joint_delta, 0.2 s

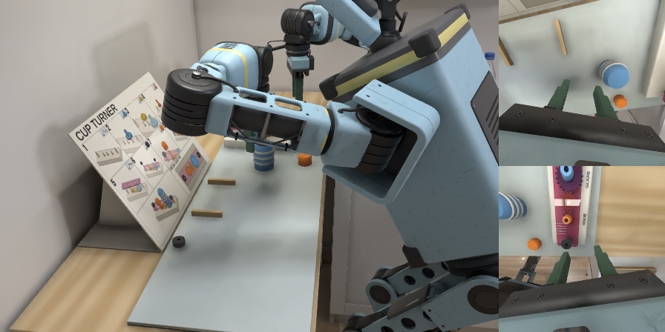R joints 131 38 -78 118 -75 102 -133, 418 -139 1001, 0 0 -100, 58 -81 0, 45. L joints 140 38 -95 124 106 -87 83, 397 129 962, 1 0 -100, -3 -100 0, 46. Torso joints 354. Base. Camera -179 1049 1452, 49 -75 -45, -85 -53 -5

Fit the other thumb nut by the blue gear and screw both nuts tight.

R481467504519490487364500 L511610477537490489471500 B500500500
